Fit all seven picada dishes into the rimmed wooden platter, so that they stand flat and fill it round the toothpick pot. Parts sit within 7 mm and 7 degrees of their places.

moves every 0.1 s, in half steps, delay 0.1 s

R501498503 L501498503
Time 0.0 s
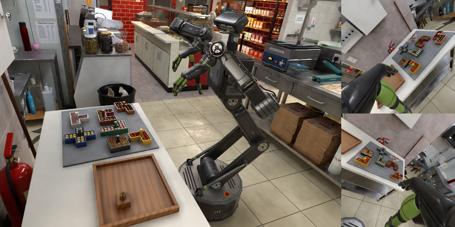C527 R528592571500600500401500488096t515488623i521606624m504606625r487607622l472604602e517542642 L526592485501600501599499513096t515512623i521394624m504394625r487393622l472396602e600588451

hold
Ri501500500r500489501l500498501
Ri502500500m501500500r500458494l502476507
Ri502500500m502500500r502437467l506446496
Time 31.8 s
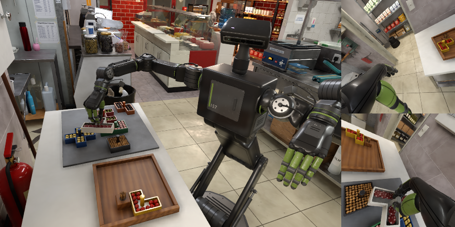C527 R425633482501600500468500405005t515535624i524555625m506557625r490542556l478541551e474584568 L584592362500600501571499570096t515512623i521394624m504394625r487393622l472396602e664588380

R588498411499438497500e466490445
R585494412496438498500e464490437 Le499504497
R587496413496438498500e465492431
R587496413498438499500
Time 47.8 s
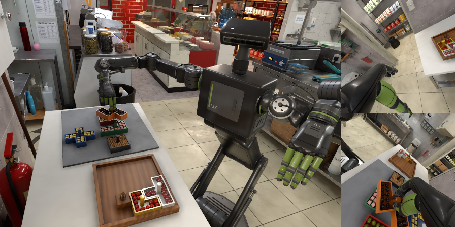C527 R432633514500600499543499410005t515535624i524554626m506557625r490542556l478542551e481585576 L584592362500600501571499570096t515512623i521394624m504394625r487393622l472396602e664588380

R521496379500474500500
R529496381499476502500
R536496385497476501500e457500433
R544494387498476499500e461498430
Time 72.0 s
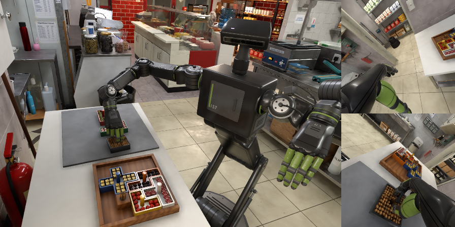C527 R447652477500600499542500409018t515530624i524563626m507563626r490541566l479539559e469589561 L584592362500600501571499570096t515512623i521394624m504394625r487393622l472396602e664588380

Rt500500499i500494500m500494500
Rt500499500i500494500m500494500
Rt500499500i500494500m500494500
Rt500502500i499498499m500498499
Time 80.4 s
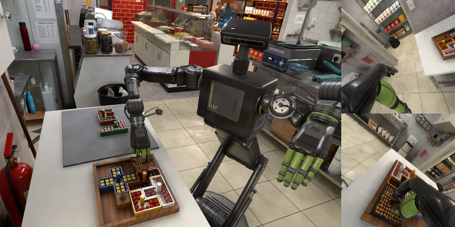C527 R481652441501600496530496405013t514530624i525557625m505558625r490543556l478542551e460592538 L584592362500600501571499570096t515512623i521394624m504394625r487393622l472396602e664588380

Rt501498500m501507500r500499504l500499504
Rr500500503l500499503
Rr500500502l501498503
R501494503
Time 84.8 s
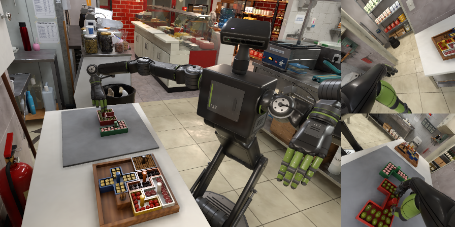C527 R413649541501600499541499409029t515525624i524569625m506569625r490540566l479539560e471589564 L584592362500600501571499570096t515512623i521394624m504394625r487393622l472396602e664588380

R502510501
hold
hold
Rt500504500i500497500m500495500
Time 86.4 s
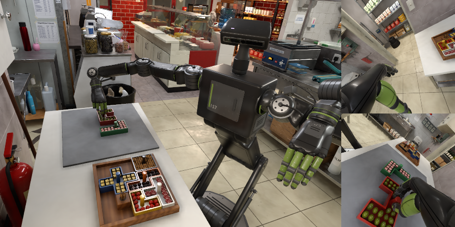C527 R413652541500600499541499409009t515532624i524557625m507556626r490540566l479539560e471590564 L584592362500600501571499570096t515512623i521394624m504394625r487393622l472396602e664588380

Rt501508498i499498499m500496498r500500499l500500499
Rt501510498i499497499m499495498r500500497l500500497
R501490498i500496498l501500497
R501478498r500500497
R501460498i499496498m500495498r500500497l501501497
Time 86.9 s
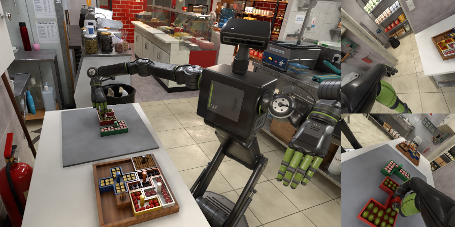C527 R413652541500600499542499409006t515534624i524557625m506555625r490540563l479539557e471590564 L584592362500600501571499570096t515512623i521394624m504394625r487393622l472396602e664588380

R503442499t500509497i499495499
R504430497t500510496i498495498m500495497r500500497l500500498
R504430497t500511496i499494498m500494497r500501497l500500498
R503444499l500500498
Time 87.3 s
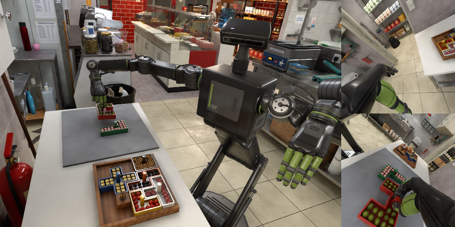C527 R413640541500600499541499409006t515535624i524556625m506554625r490540560l479540554e472587566 L584592362500600501571499570096t515512623i521394624m504394625r487393622l472396602e664588380

R503462499r500501497l500501498
R503480499
R501490498
Ri498495498r500501499l500501499
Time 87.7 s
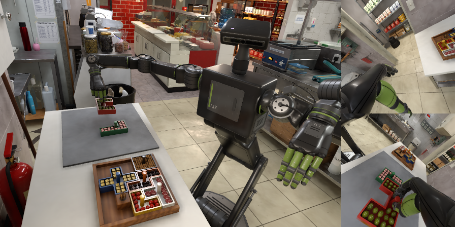C527 R413634541500600499541499409006t515535624i524556625m506554625r490541557l479540552e472586566 L584592362500600501571499570096t515512623i521394624m504394625r487393622l472396602e664588380

hold
R503496499
hold
hold
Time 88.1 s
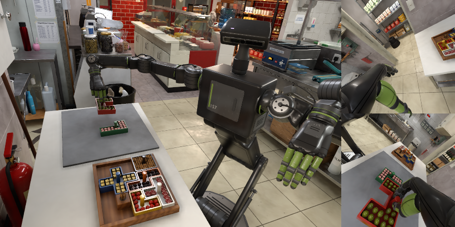C527 R413634541500600499541499409006t515535624i523557625m506554625r490542556l478541551e472586566 L584592362500600501571499570096t515512623i521394624m504394625r487393622l472396602e664588380

R505496498
hold
hold
hold
R505492487500506500500
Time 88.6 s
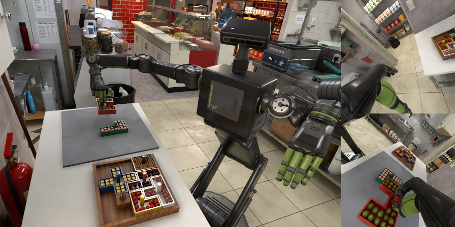C527 R414634541500600499541499409006t515535624i523557625m506554625r490542556l478541551e473586566 L584592362500600501571499570096t515512623i521394624m504394625r487393622l472396602e664588380

R512490470500512500500
R521488445499522502500
R532488422499534502500
R540490399497544501500
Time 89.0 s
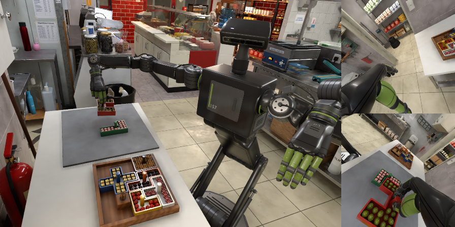C527 R416633535500600499533500406006t515535624i523557625m506554625r490542556l478541551e476586571 L584592362500600501571499570096t515512623i521394624m504394625r487393622l472396602e664588380

R544492387496550500500
R545494381496552500500
R545496381496552500500
R545496381496552500500
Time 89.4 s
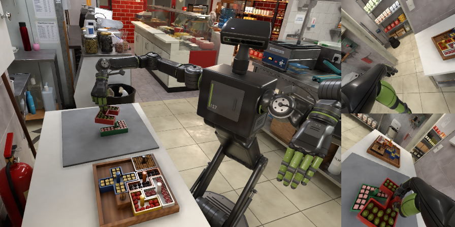C527 R424633512499600498499498400006t515535624i523557625m506554625r490542556l478541551e483584578 L584592362500600501571499570096t515512623i521394624m504394625r487393622l472396602e664588380

R545496381496552500500
R543494380496552500500
R541494383496550500500
R542496386494550499500t499511496r499501499
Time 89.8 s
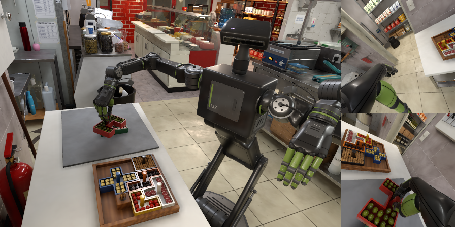C527 R433633487499600497462497408006t515535624i523557625m506554625r490542556l478541551e480585575 L584592362500600501571499570096t515512623i521394624m504394625r487393622l472396602e664588380

R542496386495550497500e441510424 Le501500498
R543496384496550498500e433506402
R541494383496552500500
R542500386496552498500
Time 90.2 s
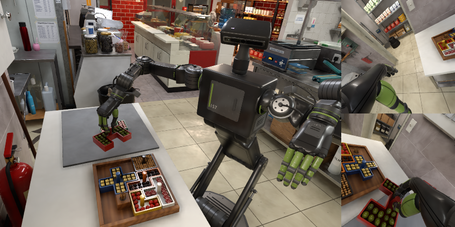C527 R442633462499600494432495427006t515535624i523556625m506554625r489543556l478541551e468587559 L584592362500600501571499570096t515512623i521394624m504394625r487393622l472396602e664588380

R540504390496550498500
R532522417496538498500
R522538448496524498500
R511540481498512499500e497512464
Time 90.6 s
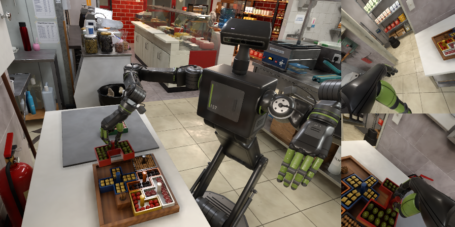C527 R450635440498600492411494454006t515535624i523556625m506554625r489543556l478541551e458591531 L584592362500600501571499570096t515512623i521394624m504394625r487393622l472396602e664588380

R504528497e500508488
R500512504e501506498
Re501506503
hold
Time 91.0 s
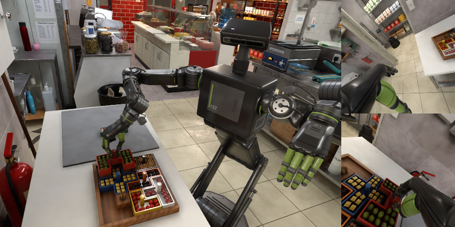C527 R451642437498600492409494459006t515535624i523556625m506554625r489543556l478541551e458593526 L584592362500600501571499570096t515512623i521394624m504394625r487393622l472396602e664588380

hold
hold
hold
R500496504
R499496506
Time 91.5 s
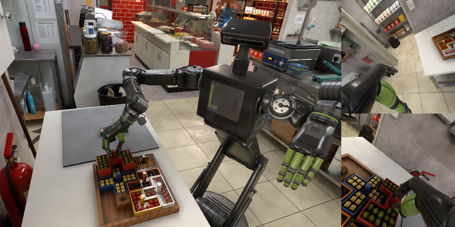C527 R451642437498600491409494459006t514535624i523556625m506554625r489543556l478541551e458594527 L584592362500600501571499570096t515512623i521394624m504394625r487393622l472396602e664588380

hold
hold
hold
R500496500t500511497i499496499
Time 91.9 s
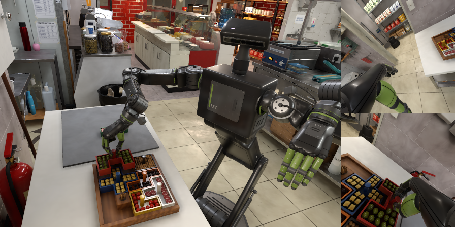C527 R450642437498600491409494459006t514535624i523556625m506554625r489543556l478541551e458594527 L584592362500600501571499570096t515512623i521394624m504394625r487393622l472396602e664588380

R499498497500502500500
R500498496500504500500
R501498494500504500500
R501496494
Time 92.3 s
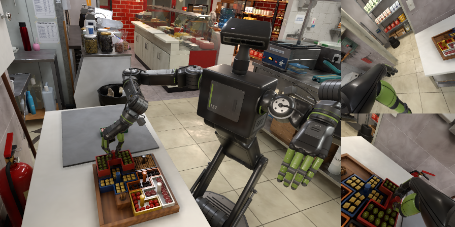C527 R450643436498600492408495460006t515535624i523557625m506555625r489543556l478541551e458594526 L584592362500600501571499570096t515512623i521394624m504394625r487393622l472396602e664588380

R501498498500502500500
R501502503
R501506503
R501508503
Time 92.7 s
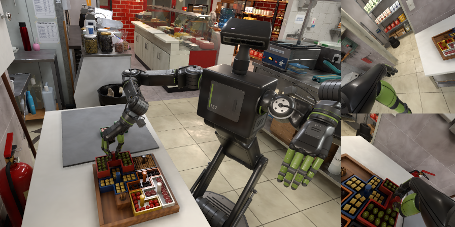C527 R450644435498600492408495462006t515535624i523557625m506555625r489543556l478541551e458594524 L584592362500600501571499570096t515512623i521394624m504394625r487393622l472396602e664588380

R502506501
R503504499
R504502497
R504502497
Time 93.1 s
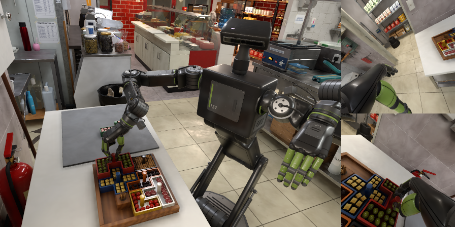C527 R451646435498600492408495461006t515535624i523557625m506555625r489543556l478541551e458595524 L584592362500600501571499570096t515512623i521394624m504394625r487393622l472396602e664588380

R503502499
R502504501
R501508503
R501508503
